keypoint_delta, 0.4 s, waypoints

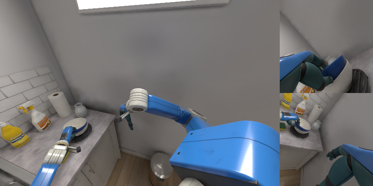R -74 402 362, 0 100 0, -55 0 84, 96, tips 15 -12 123, 21 106 124, 4 106 125. L -460 581 413, -22 77 60, 27 64 -72, 0, tips 16 -39 123, 23 -54 124, 3 -55 124. Base. Head -33 31. Camera 686, 0 52 85, 100 0 0

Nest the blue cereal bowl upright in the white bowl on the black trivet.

R500500500 L503498499499500501499500501t505467482i496521489m501510495 B500500500
